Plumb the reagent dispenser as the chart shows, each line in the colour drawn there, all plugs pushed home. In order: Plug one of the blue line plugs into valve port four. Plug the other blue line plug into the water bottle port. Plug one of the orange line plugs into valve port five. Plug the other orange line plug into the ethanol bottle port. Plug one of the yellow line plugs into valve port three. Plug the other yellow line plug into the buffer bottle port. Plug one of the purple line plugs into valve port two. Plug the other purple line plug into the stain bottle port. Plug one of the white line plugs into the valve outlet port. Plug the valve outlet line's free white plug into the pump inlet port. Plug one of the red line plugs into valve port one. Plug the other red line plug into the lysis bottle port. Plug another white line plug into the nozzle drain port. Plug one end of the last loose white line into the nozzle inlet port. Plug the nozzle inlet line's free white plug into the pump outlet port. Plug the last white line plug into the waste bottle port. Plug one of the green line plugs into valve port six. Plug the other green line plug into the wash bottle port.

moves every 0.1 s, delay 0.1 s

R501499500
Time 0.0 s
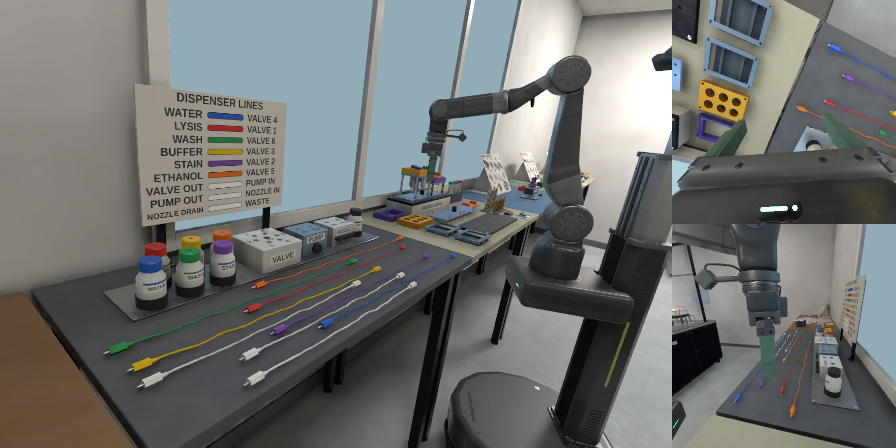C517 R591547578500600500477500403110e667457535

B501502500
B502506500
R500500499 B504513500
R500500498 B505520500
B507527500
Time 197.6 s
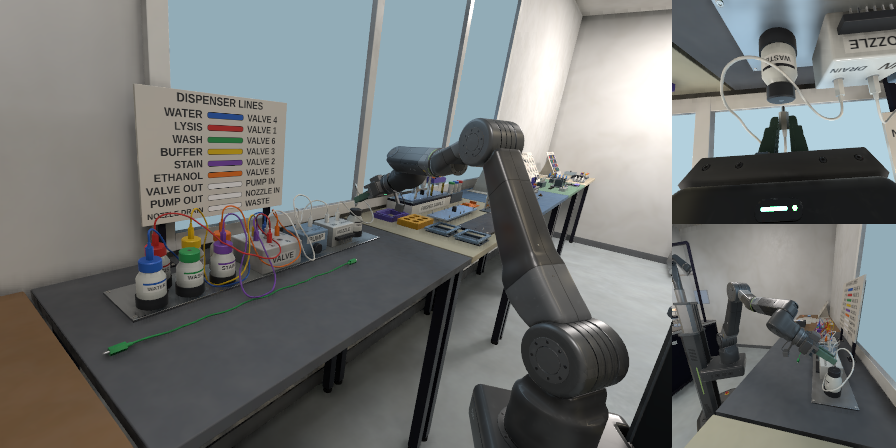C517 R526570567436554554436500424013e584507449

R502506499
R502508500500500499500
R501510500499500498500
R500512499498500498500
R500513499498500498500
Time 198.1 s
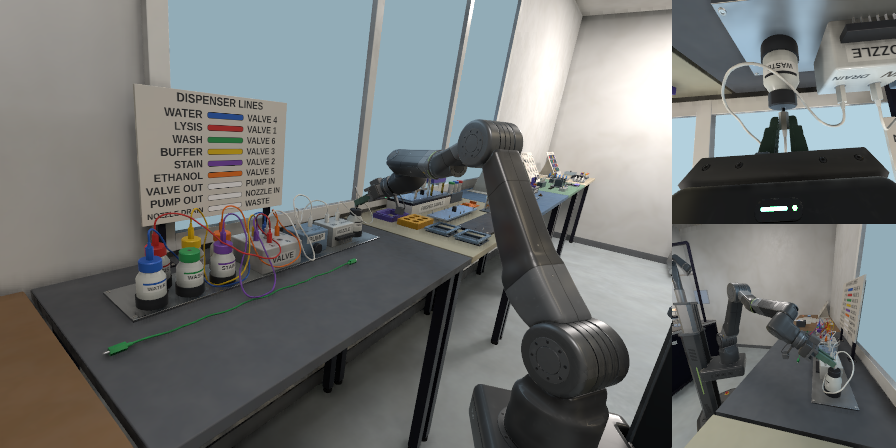C517 R527573567436555554436501424013e584508450

R500515499
hold
hold
hold
R500505499499500499500
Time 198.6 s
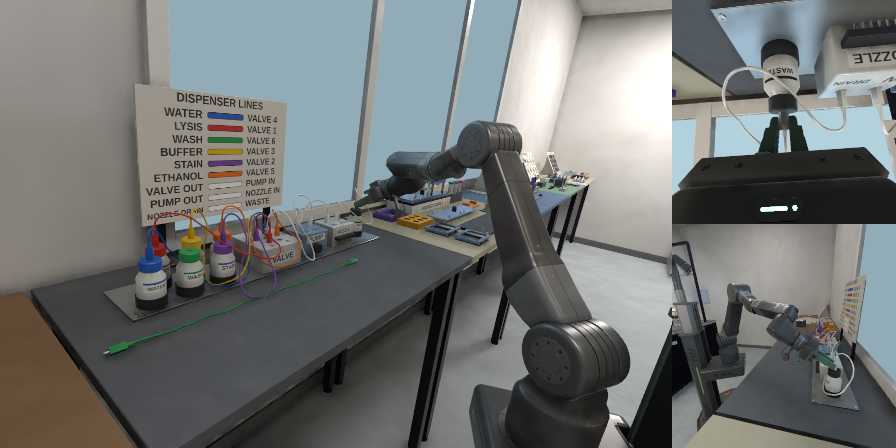C517 R527575567436555554436501424013e584509450

R500501499500500500510
R500500499
hold
hold
hold
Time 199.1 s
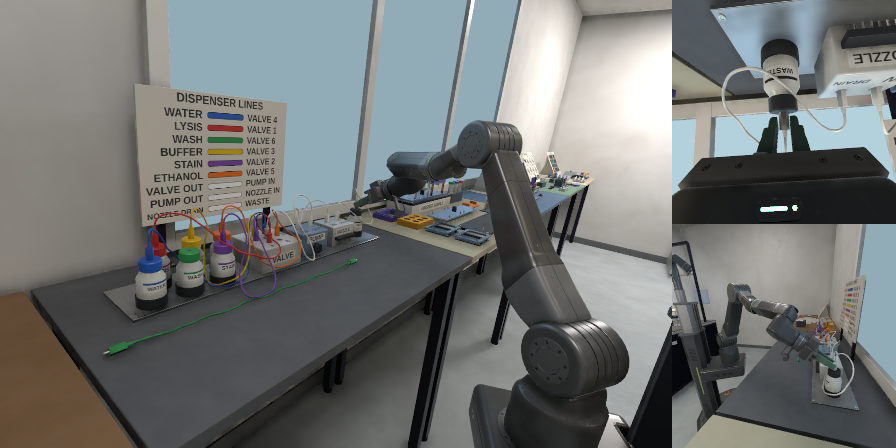C517 R527575568436555554436501424023e584509450

hold
R501497498
R505495495500499500500
R509492492500499499500
R515486488500498496500
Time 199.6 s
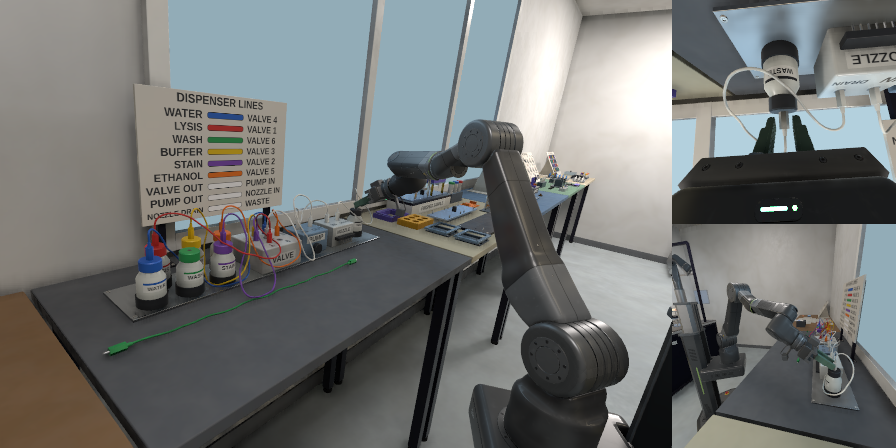C517 R528573566436555554436501423023e585507448

R519481484501496493500
R522476482501494490500
R523475482501493487500
R522475483502492484500
R520476482502491483500
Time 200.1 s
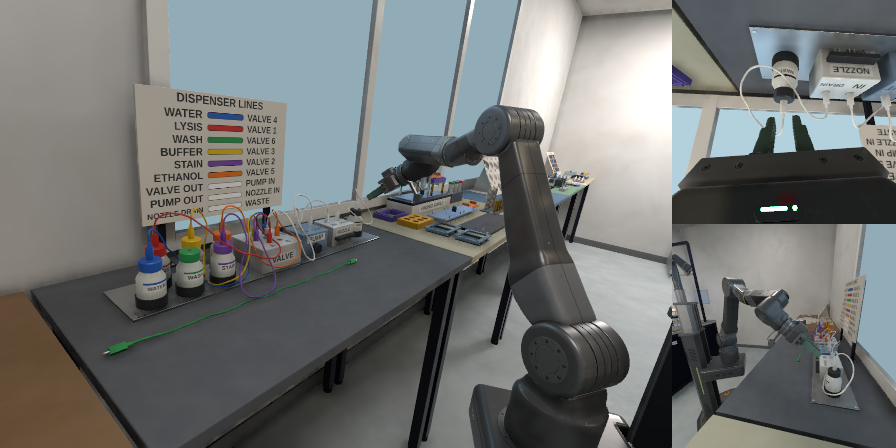C517 R539562557443567548447514417023e589499439

R516481480501490484500
R512487478501490484500
R507495474502491483500
R503502470502491483500
R501506468502491483500
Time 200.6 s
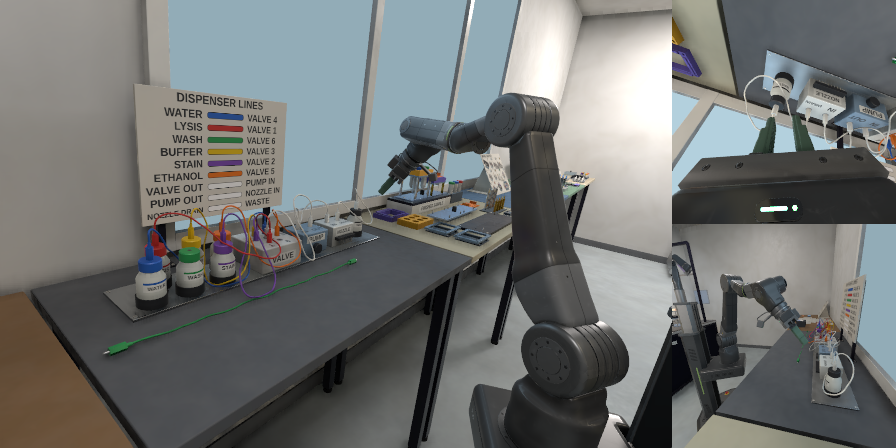C517 R544557544458581541469529410023e589494431

R500508469502491484500
R500508468501491484500
R500508468501491483500
R499508468502490483500
R499508468502490483500
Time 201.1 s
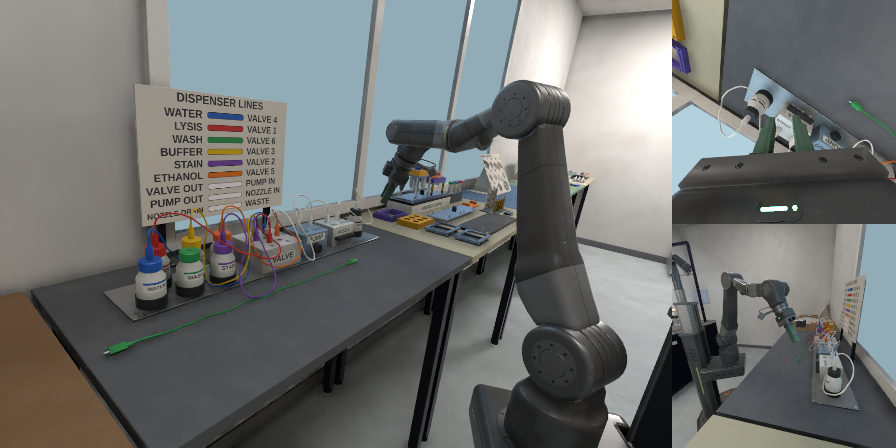C517 R543561528478590537495537407023e587490421

R499508469501491484500
R497509470501491484500
R493511473502491484500
R489512475502491483500
R484514478502491483500
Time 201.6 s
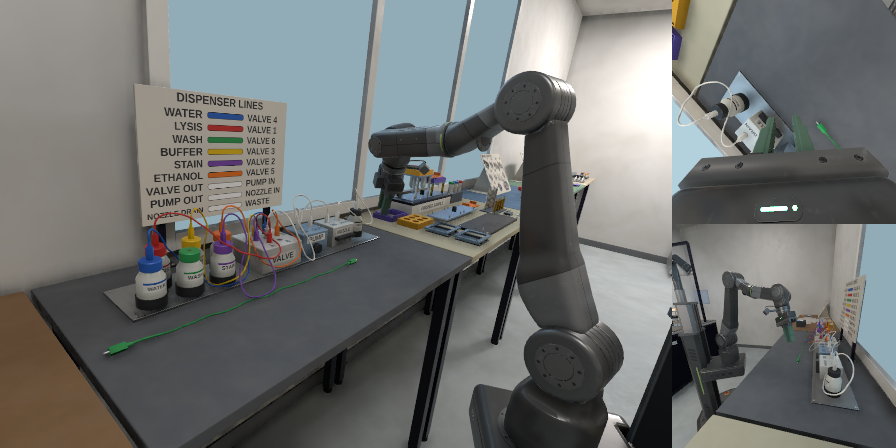C517 R540567513500593537523536410023e584489414

R480516481502491484500
R479517482501491484500
R480517482501490483500
R480517481502490483500
R479517481502491484500
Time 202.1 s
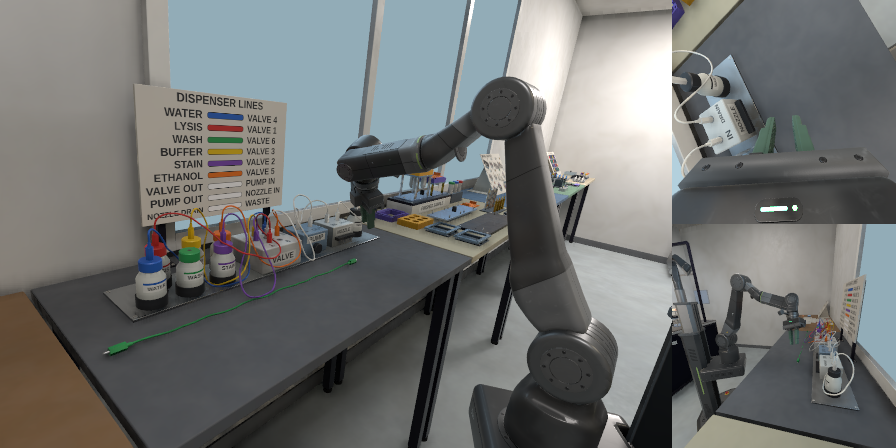C517 R529576504522588541548527417023e572493414

R480517482502491484500
R482517484502491484500
R486519488501491484500
R491522493501491484500
R497523499502491485500
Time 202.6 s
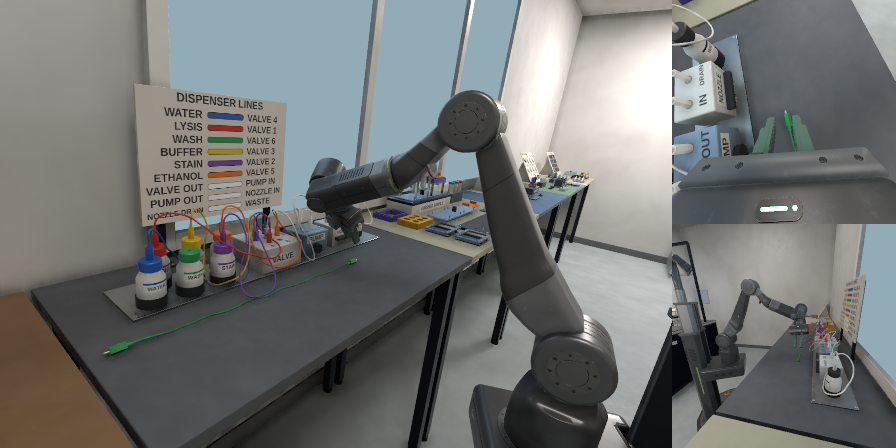C517 R520587498540578548567511427023e558500415

R502521503502492487500
R503516504501494491500
R503510503500497494500
R502504501500499497500
hold
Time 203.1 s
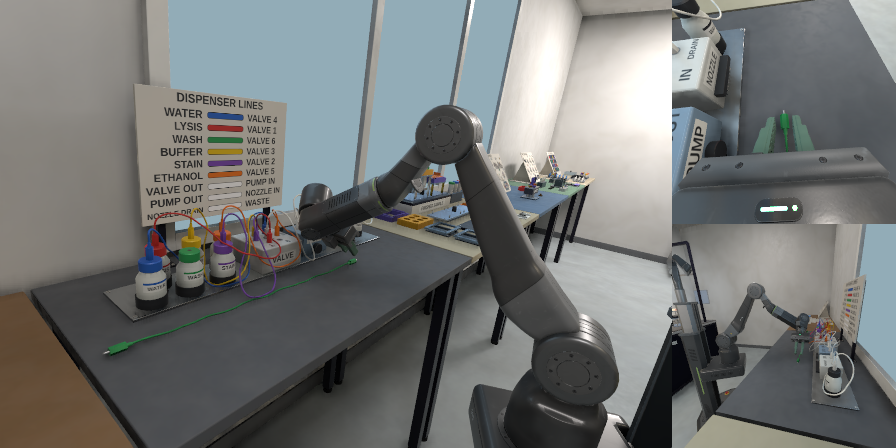C517 R520594499547571553574500433023e552505418

hold
R502504500
R503509502500499500500
R504515503
R505516503500499500500
R504513503
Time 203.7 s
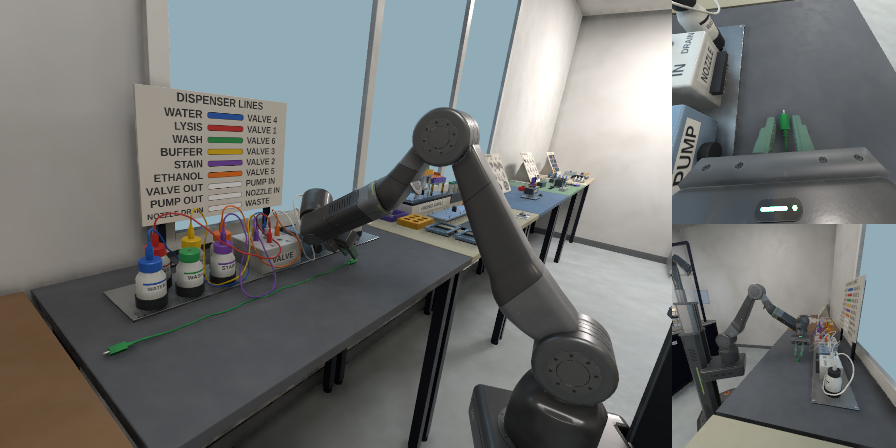C517 R521599500547571553575500434023e551507420

R502507501
R501503500
hold
hold
R500499499500500501476
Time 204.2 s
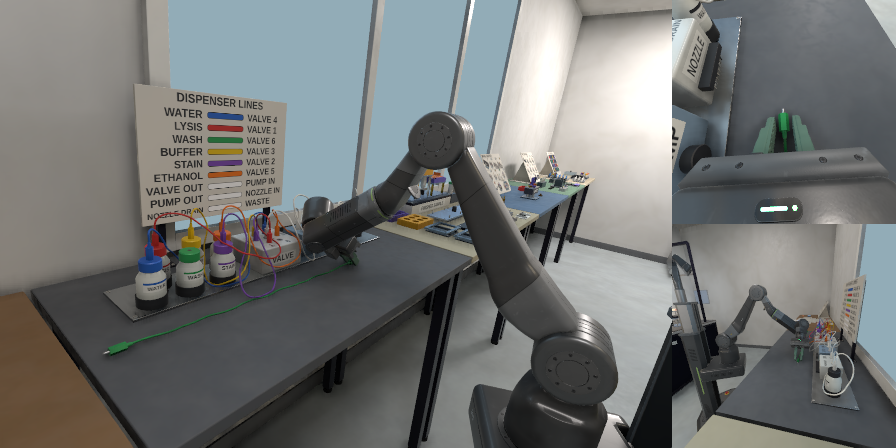C517 R522603501547571553576500435023e550507421

hold
hold
hold
R501498499
R501495499
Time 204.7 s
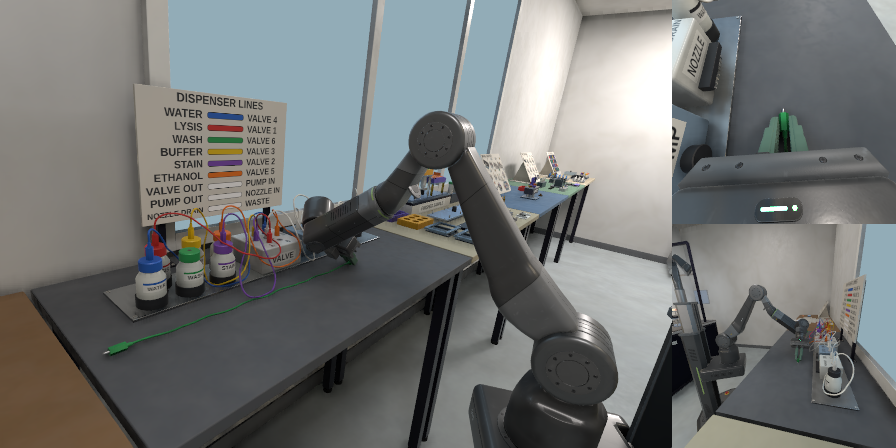C517 R522602501546571553576500435013e550507421

R501491499500501502500
R501484499498502505500
R501478499496504508500
R500474498495506512500
R499472497494507514500
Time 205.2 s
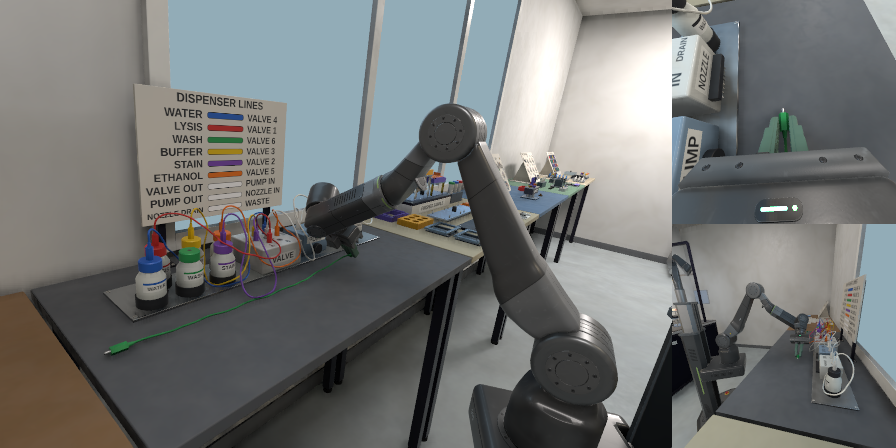C517 R522594501540578548571506430013e556502419

R497473495493508515500
R494475493493508515500
R491477490493507515500
R489478488493507516500
R489479486493508516500
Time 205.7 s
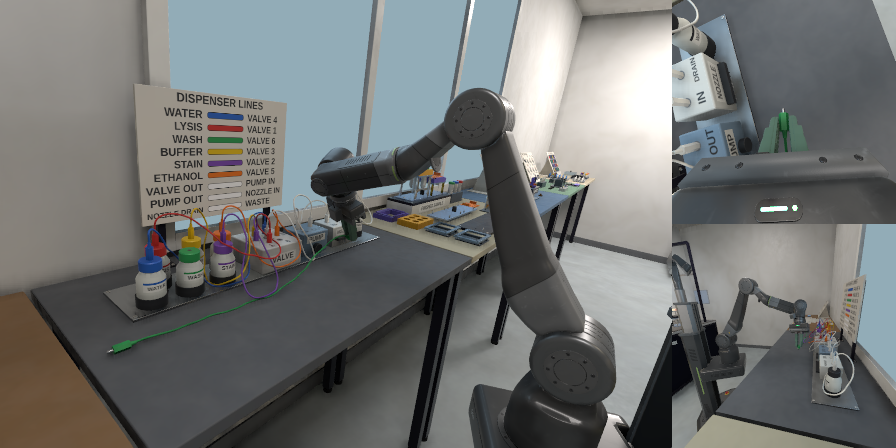C517 R518581497521592533558516420013e565496415

R489478486493508515500
R489479487493508515500
R489479487493508516500
R489479487493508516500
R489479487494507516500
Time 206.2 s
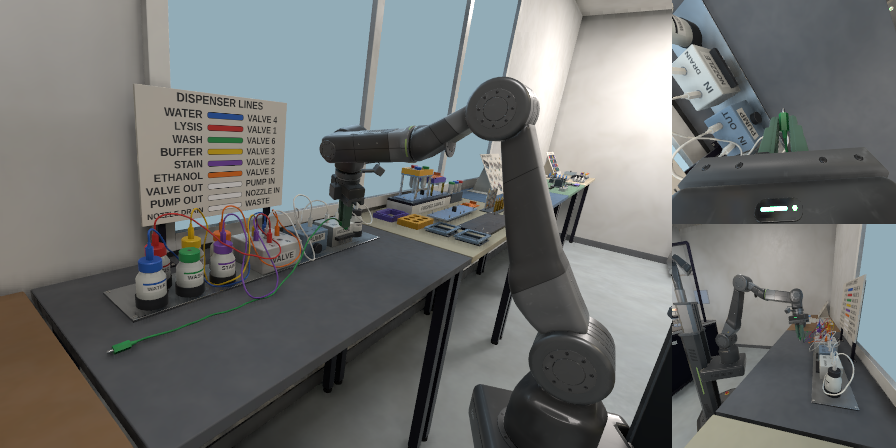C517 R511570491497598520540520410013e573492411

R489479487494507515500
R488479487493508515500
R487483489493508516500
R485489491493507516500
R482497494493507516500
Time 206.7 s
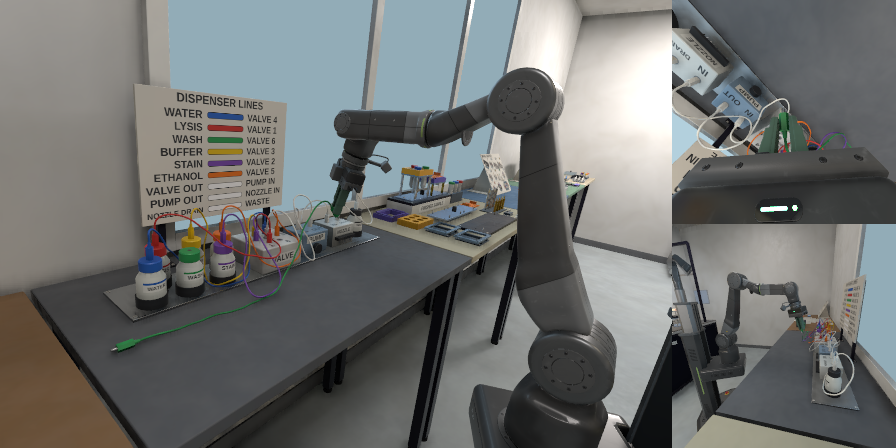C517 R504561485471595512521518404013e579489408

R479503497493508515500
R478508500493508515500
R477510501493507516500
R476513501493507516500
R475516500494508516500
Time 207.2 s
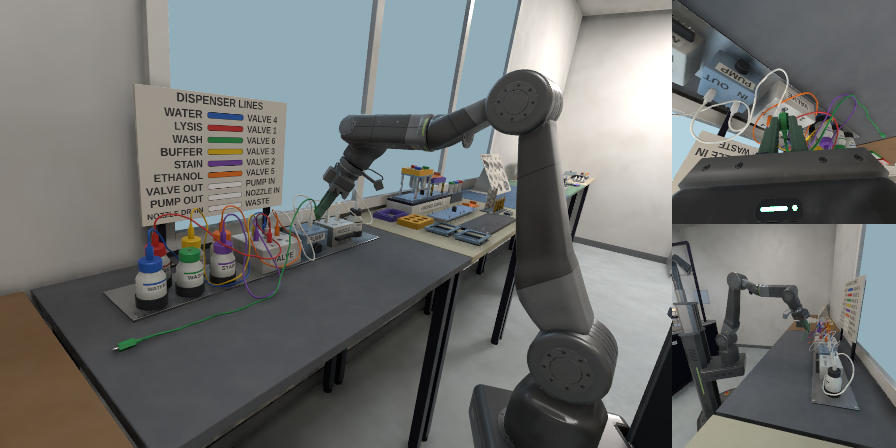C517 R491566486446584506503509401013e578490411

R474520500494508515500
R473522501495506513500
R472520501496504510500
R472515500497503507500
R476508500
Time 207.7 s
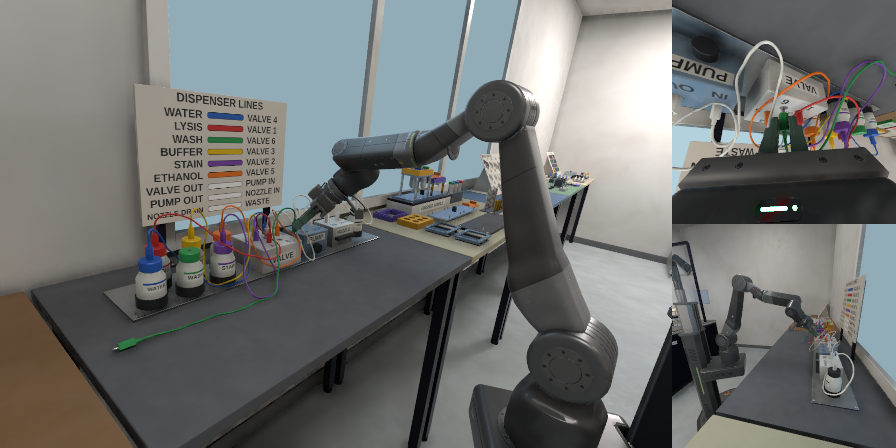C517 R476576487430571506492501400013e571494417

R480504500
R487501500
R493500499
hold
hold
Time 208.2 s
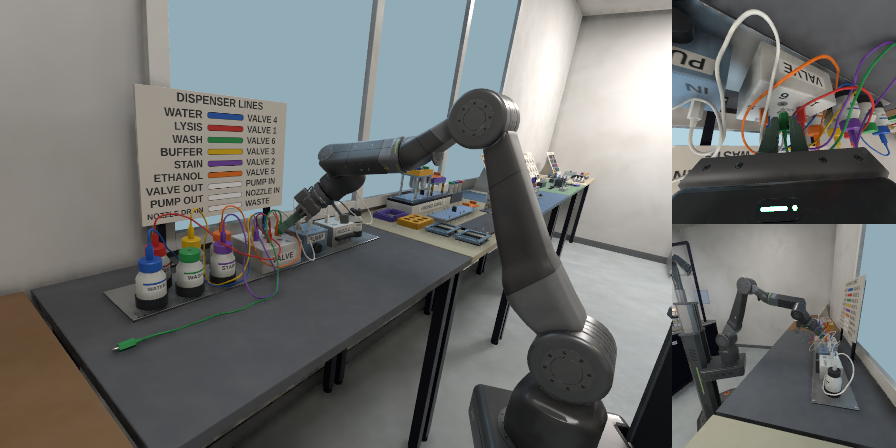C517 R470578487430571506492500400013e567497419

hold
hold
hold
hold
hold
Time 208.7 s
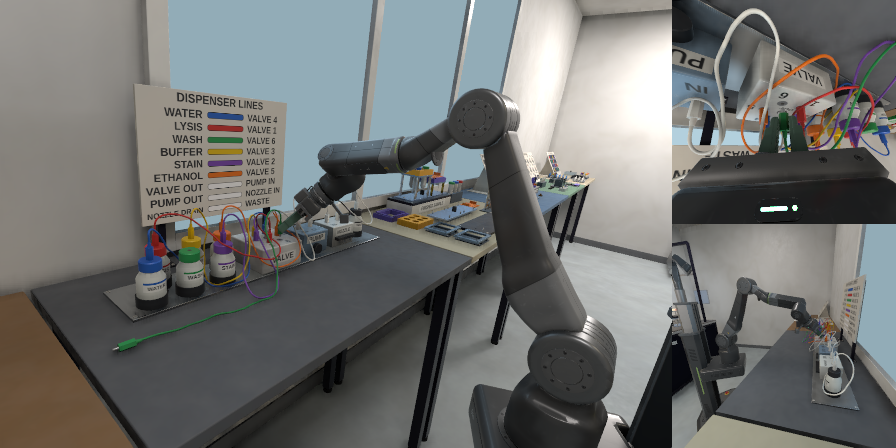C517 R470578487430571506492500400013e567497419

hold
hold
hold
hold
hold
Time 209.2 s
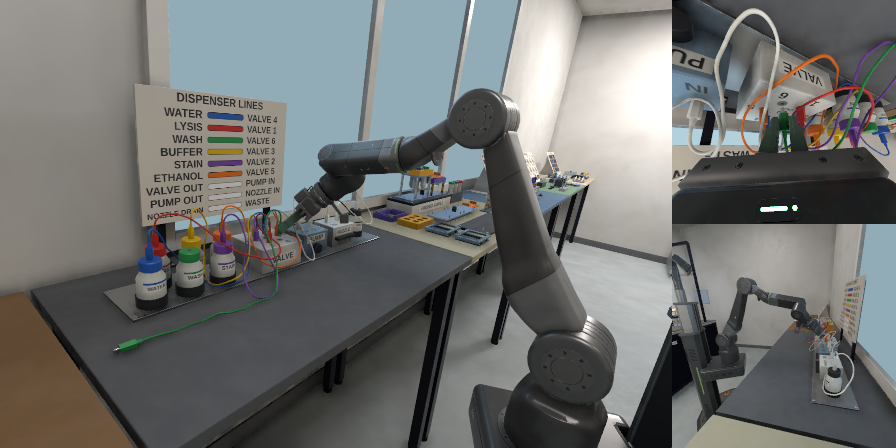C517 R470578487430571506492500400013e567497419

hold
hold
hold
R500501499
R500504500
R500507500
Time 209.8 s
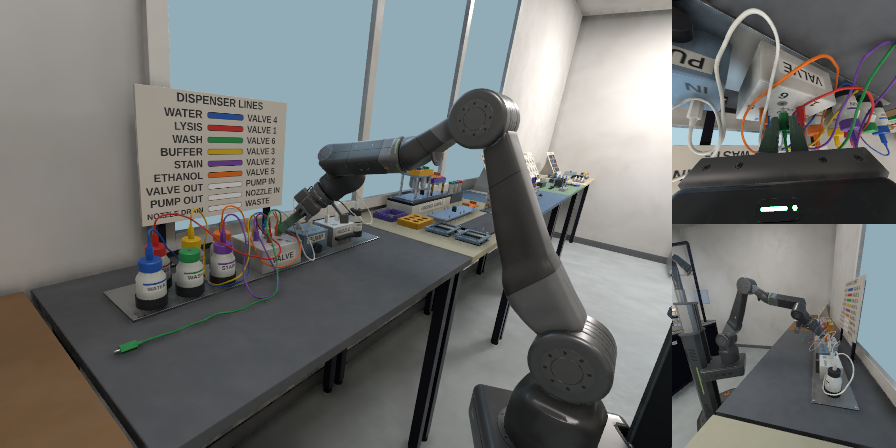C517 R470578487430571506492500400013e566497419

R501508499
R501510499
R500513499500500498500
R500514499
R500515499
